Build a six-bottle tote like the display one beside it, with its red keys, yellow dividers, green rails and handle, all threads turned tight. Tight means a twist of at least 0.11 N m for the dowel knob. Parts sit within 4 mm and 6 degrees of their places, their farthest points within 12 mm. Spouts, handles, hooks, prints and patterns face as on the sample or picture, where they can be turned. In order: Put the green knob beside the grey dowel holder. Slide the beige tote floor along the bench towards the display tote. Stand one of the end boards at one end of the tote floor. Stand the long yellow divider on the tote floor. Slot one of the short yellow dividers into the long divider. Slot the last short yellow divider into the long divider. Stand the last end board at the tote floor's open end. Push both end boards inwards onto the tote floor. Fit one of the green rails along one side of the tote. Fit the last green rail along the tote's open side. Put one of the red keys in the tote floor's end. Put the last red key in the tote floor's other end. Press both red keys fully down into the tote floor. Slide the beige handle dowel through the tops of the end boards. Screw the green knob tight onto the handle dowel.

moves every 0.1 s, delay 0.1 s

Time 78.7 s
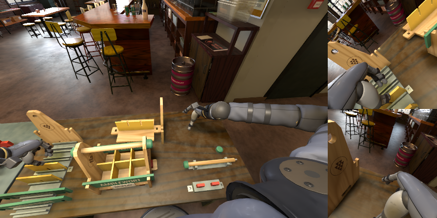C546 R530628359461592498494500600096t515488623i524605625m507606626r490541566l479539559e619560300 L369628302498600496498496400022t515472625i523435625m506434626r490459566l479461559e362550206

L471510471503492499500
L480508478502493499500
L490504489
L497501497
L500500500
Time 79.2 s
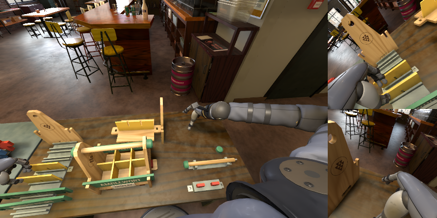C545 R530628359461592498494500600096t515488623i524605625m507606626r490541566l479539559e619560300 L355632289500600500510500400022t515472625i523435625m506434626r490459566l479461559e365552192

hold
hold
hold
hold
hold
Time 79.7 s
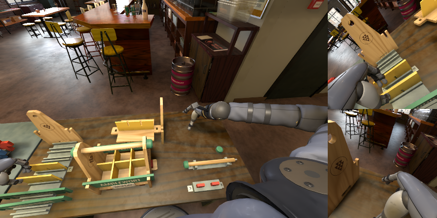C546 R530628359461592498494500600096t515488623i524605625m507606626r490541566l479539559e619560300 L355632289500600500510500400022t515472625i523435625m506434626r490459566l479461559e365552192

hold
L500508500
L499515500
L499517500
L500515500
L500510499
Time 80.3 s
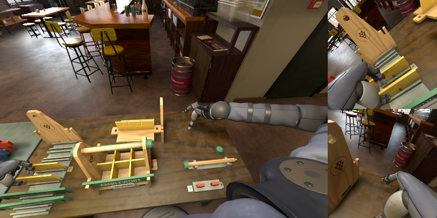C546 R530628359461592498494500600096t515488623i524605625m507606626r490541566l479539559e619560300 L355638289500600500510500400022t515472625i523435625m506434626r490459566l479461559e364553194

hold
hold
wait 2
Lt500494500i500505500m500506500
hold
Lt500494500i500506500m500506500
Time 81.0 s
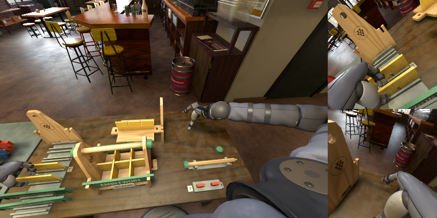C546 R530628359461592498494500600096t515488623i524605625m507606626r490541566l479539559e619560300 L355640289500600500510500400020t515471625i524436626m506436626r490459566l479461559e364553195

Lt500494500i500506500m500506500
Lt500494500i500506500m500506500
Lt500494500i500506500m500506500
Lt500497499i500506499
Lt500493497i499503498m500503498
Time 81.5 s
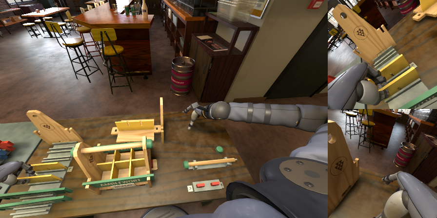C546 R530628359461592498494500600096t515488623i524605625m507606626r490541566l479539559e619560300 L355640289500600500510500400004t515463625i524444626m506444626r490459566l479461559e364553195

Lt501484494i498506497m499506496r500500498l500499498
Lt502475490i498509496m499509494r500500497l500500497
Lt503476490i498511496m499511494l501500497
Lr500500497l501499497
Lr500500497l501499498
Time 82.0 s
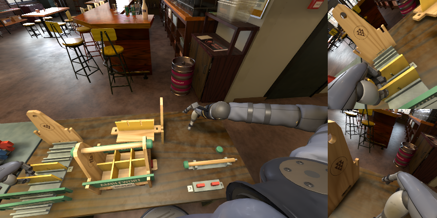C546 R530628359461592498494500600096t515488623i524605625m507606626r490541566l479539559e619560300 L355640289500600500510500400001t515461624i524445625m506445625r490459563l479461557e364553195

Ll500500498
Li497511495r500500497l500500498
hold
hold
Lr500499498l500499498
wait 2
Lr500499498l500499499
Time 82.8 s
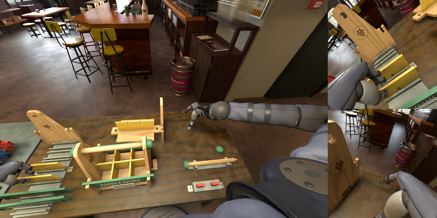C546 R530628359461592498494500600096t515488623i524605625m507606626r490541566l479539559e619560300 L355640289500600500510500400001t515461624i523445625m506445625r490459557l479459551e364553195

hold
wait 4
L500486500
L501472501
L502463506500501500500
L505459512500503500500
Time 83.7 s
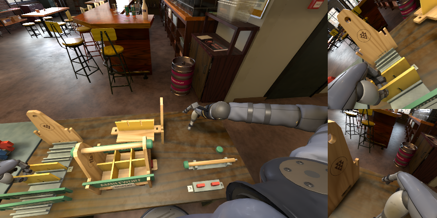C546 R530628359461592498494500600096t515488623i524605625m507606626r490541566l479539559e619560300 L355634289500600500510500400001t515461624i523445625m506445625r490458556l478458551e365552193

L510459521499505500500
L516462529499508499500
L523468536499512499500e494488531
L528474538499514500500e495485537
L532480538499515500500
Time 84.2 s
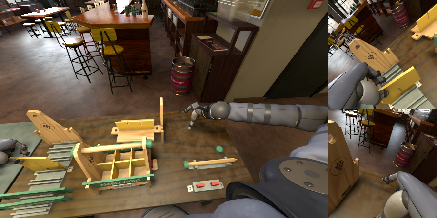C546 R530629359461592498494500600096t515488623i524605625m507606626r490541566l479539559e619560300 L362615301501600499497499400001t515461624i523445625m506445625r490458556l478458551e363550200

L535484537500516500500
L538488536500517499500
L539492535500517499500
L540494535500517499500
L541496534501518500500e507496543
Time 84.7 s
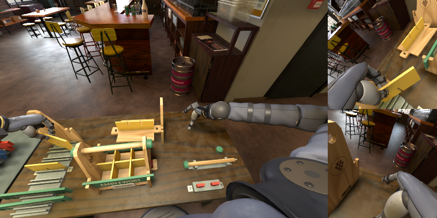C546 R530628359461592498494500600096t515488623i524605625m507606626r490541566l479539559e619560300 L381606321500600498468498405001t515461624i523445625m506445625r490458556l478458551e362544222

L543497532501518500500e510496544
L544498530501518499500e512499542
L544499528500518499500
L544499528500518500500
L544500527501519500500
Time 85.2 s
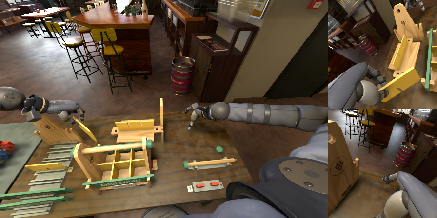C546 R530629359461592498494500600096t515488623i524605625m507606626r490541566l479539559e618560300 L404605338501600498438499422001t515461624i523445625m506445625r490458556l478458551e368544246

L545501525501519499500e523506540
L545502523501518499500
L546501523501518500500
L546502522501518500500
L546503521501518500500e536507536
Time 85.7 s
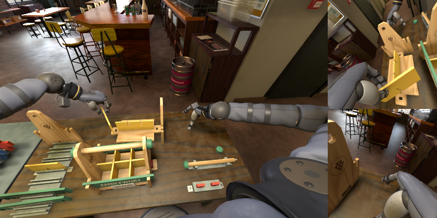C546 R530628359461592498494500600096t515488623i524605625m507606626r490541566l479539559e618560300 L428605352500600499415500448001t515461624i523445625m506445625r490458556l478458551e381548268

L546503520501518500500e540506537
L547502519501518500500e545507535
L546503517500517500500e548508530
L542503515500516500500e550508527
L534502512501514500500e545505521
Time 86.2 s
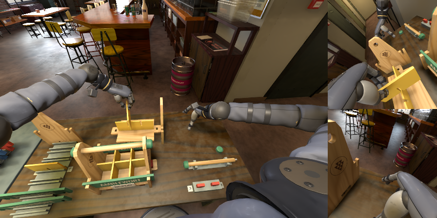C546 R530628359461592498494500600096t515488623i524605625m507606626r490541566l479539559e618560300 L453607363500600499402500479001t515461624i523445625m506445625r490458556l478458551e403552287

L525502508501510500500
L513500504
L503500501500501500500
hold
hold
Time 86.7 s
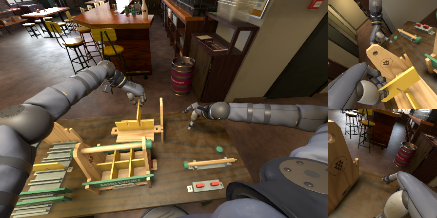C546 R530629359461592498494500600096t515488623i524605625m507606626r490541566l479539559e618560300 L464608367500600500400500494001t515461624i523445625m506445625r490458556l478458551e419554294

hold
hold
hold
hold
hold
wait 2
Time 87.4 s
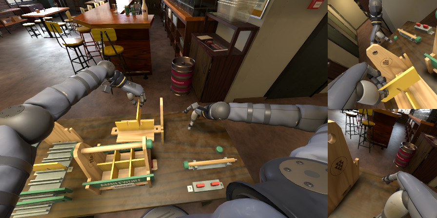C546 R530628359461592498494500600096t515488623i524605625m507606626r490541566l479539559e618560300 L464608367500600500400500494001t515461624i523445625m506445625r490458556l478458551e419554294

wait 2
L500506499499501499500
L499512499498502498500
L500515499498502498500
L500515499
L500515499
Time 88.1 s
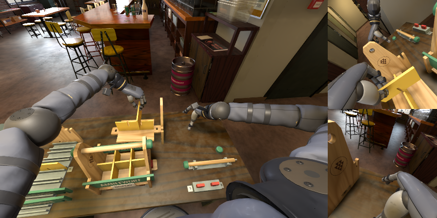C546 R530628359461592498494500600096t515488623i524605625m507606626r490541566l479539559e618560300 L464613366503600498400503496001t515461624i523445625m506445625r490458556l478458551e421557294

L500516499
L500518500t502478491r499499500
L500519500
L501513500
hold
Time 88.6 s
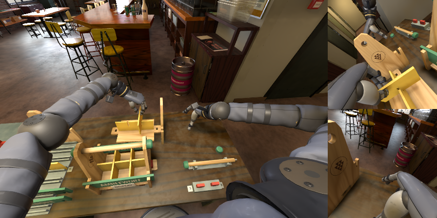C546 R530628359461592498494500600096t515488623i524605625m507606626r490541566l479539559e618560300 L464622366503600498400503496001t515461624i523445625m506445625r490457556l478458551e423563294

hold
L499499499
hold
hold
hold
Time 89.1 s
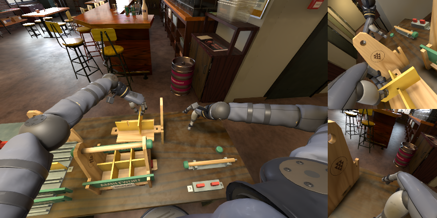C546 R530628359461592498494500600096t515488623i524605625m507606626r490541566l479539559e618560300 L464623366503600498400502496001t515461624i523445625m506445625r490457556l478458551e424563294

hold
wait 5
L501504500
L501508500500499500500
L500510500
L499511500
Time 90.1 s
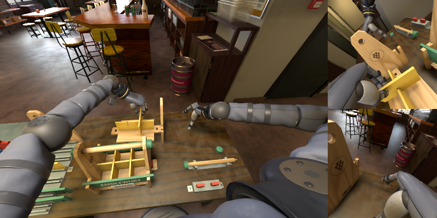C546 R530628359461592498494500600096t515488623i524605625m507606626r490541566l479539559e618560300 L464625366503600498400502495001t515461624i523445625m506445625r490457556l478458551e424564294

L500514500
L501517499
L501518499
L500516500
L500510500
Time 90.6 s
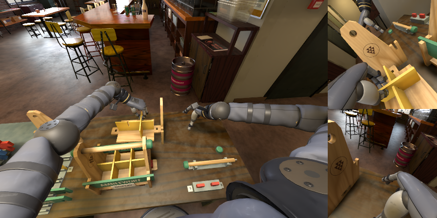C546 R530628359461592498494500600096t515488623i524605625m507606626r490541566l479539559e618560300 L464633366503600498400502495001t515461624i523445625m506445625r490457556l478458551e428569294

L500503500
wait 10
Lt501488496i499507498m500506498
Lt500499500i500501500m500501500
Lt500501500i500499500m500499500
Lt500502500i500497500m500497500
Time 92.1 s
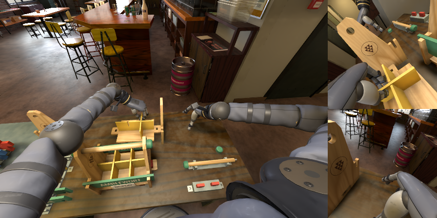C546 R530628359461592498494500600096t515488623i524605625m507606626r490541566l479539559e618560300 L464635366503600498400502495003t515462625i524445626m506445626r490457556l478458551e430570294

Lt500503499i500496499m500496499
Lt500507500i500493500m500493500r500501502l500501501
Lt500509500i500492500m500492500l500501504
Lt500506500r500502506l501502506
Li500497500r500501504
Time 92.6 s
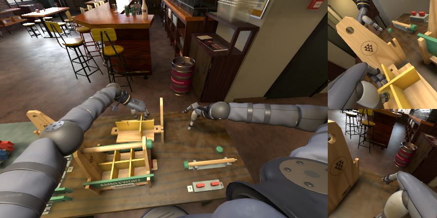C546 R530628359461592498494500600096t515488623i524605625m507606626r490541566l479539559e618560300 L464635366503600498400502495019t515470625i524436625m506436625r490458558l478460553e430570294

Ll500500502
Lr500500502l500500502
hold
Lr500500502
Lr500500502l501500502
Lr500500502
Lr500500502
hold
Lr500501501
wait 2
L500486499
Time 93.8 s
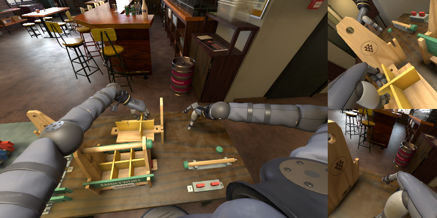C546 R530628359461592498494500600096t515488623i524605625m507606626r490541566l479539559e618560300 L464635366503600498400502495022t515471624i524435625m506435625r490460566l479461559e430570294

L497474499500499500500e478483500
L486474494500494501500
L474482487500489501500
L464488482500484500500
L459492479500482499500
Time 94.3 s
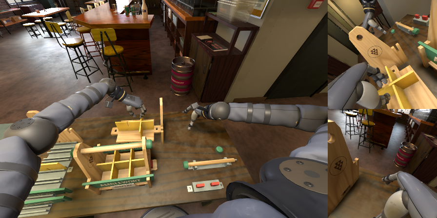C546 R530629359461592498494500600096t515488623i524605625m507606626r490541566l479539559e618560300 L459626364501600498401501487022t515471624i524435625m506434625r490460566l479461559e413563291

L457495477500481499500e445488467
L457496477500481500500e452486466
L458498476499481500500e458488464
L457500475499481500500e463489463
L455500475500481500500
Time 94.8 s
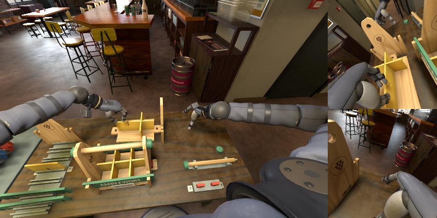C546 R530628359461592498494500600096t515488623i524605625m507606626r490541566l479539559e618560300 L436622352502600499412501453022t515471624i524435625m506434625r490460566l479461559e385557272

L454502475500481501500
L454503474500481501500
L454503474500481500500e477489459
L454504473500481500500
L454504473499481501500
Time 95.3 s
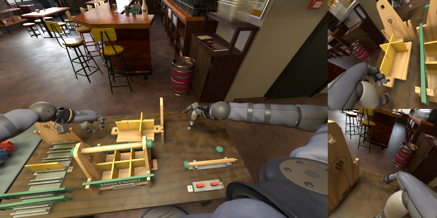C546 R530628359461592498494500600096t515488623i524605625m507606626r490541566l479539559e619560300 L412624338502600500434501425022t515471624i524435625m506434625r490460566l479461559e369552250

L453506472499481501500
L453506472500480501500e489496460
L453507471500480500500e492496461
L453507471500481500500e494498462
L453508470499482501500e496500464
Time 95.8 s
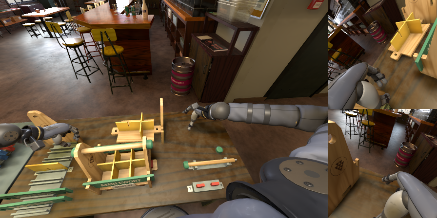C546 R530629359461592498494500600096t515488623i524605625m507606626r490541566l479539559e618560300 L387627323501600500466501406022t515471624i524435625m506434625r490460566l479461559e363550228

L453507470500482501500e498501465
L455508471500482501500
L456508472500482501500
L463507476499485501500
L472506481499489500500
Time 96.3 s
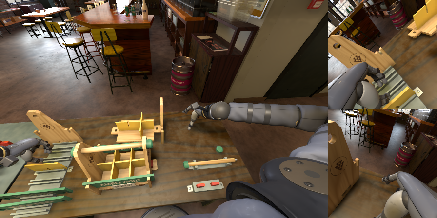C546 R530628359461592498494500600096t515488623i524605625m507606626r490541566l479539559e619560300 L362631307500600500499500400022t515471624i524435625m506434625r490460566l479461559e362550210

L483503489500493500500
hold
hold
hold
L500500500
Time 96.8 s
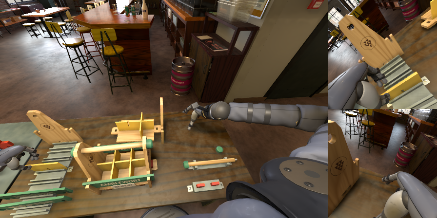C546 R530628359461592498494500600096t515488623i524605625m507606626r490541566l479539559e619560300 L354632302500600500511500401022t515471624i524435625m506434625r490460566l479461559e362551205

hold
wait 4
L500508500
L500515499
L500518499
L500515500
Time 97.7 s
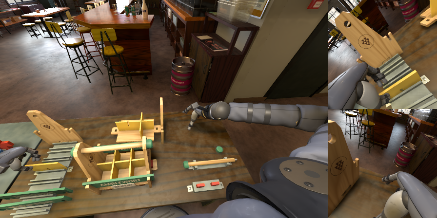C546 R530628359461592498494500600096t515488623i524605625m507606626r490541566l479539559e618560300 L354636301500600500510500401022t515471624i524435625m506434625r490460566l479461559e362552207

L500509500
hold
hold
hold
hold
hold
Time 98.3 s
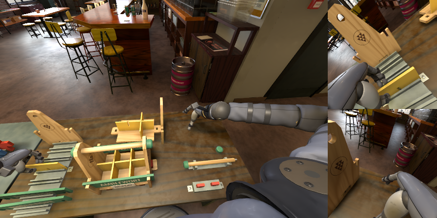C546 R530628359461592498494500600096t515488623i524605625m507606626r490541566l479539559e619560300 L354640301500600500510500401022t515471624i524435625m506434625r490460566l479461559e362553208

Lt500498500i500502500m500503500
Lt500495500i500505500m500505500
Lm500505500
Lt500496500i500505500m500505500
Lt500496500i500505500m500505500
Lt500496500i500505500m500505500
